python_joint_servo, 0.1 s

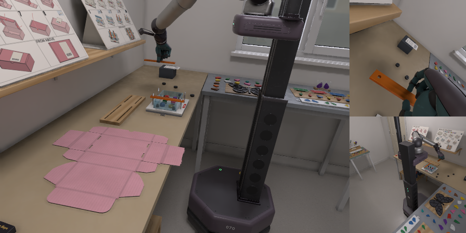R joints -46 91 -59 91 50 39 74, 525 -76 984, 0 0 -100, -2 -100 0, 9, tips 18 30 107, 19 62 108, 6 45 63, -10 42 57, -22 41 51. Torso joints 964. Base. Camera 188 1274 1294, 15 -90 -42, -98 -20 7
arm.servo_j([-0.805, 1.590, -1.030, 1.592, 0.869, 0.688, 1.294])
arm.gripper.move(0.009)
arm.move_thumb(0.018, 0.030, 0.107)
arm.move_index(0.019, 0.062, 0.108)
arm.move_middle(0.006, 0.045, 0.063)
arm.move_ring(-0.010, 0.042, 0.057)
arm.move_little(-0.022, 0.041, 0.051)
torso.move(0.964)
base.move(0.000, 0.000, 0.000)

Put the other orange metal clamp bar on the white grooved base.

arm.servo_j([-0.860, 1.611, -0.992, 1.629, 0.891, 0.661, 1.328])
arm.gripper.move(0.000)
arm.move_thumb(0.018, 0.035, 0.103)
arm.move_index(0.019, 0.055, 0.105)
arm.move_ring(-0.010, 0.042, 0.056)
arm.move_little(-0.021, 0.040, 0.052)
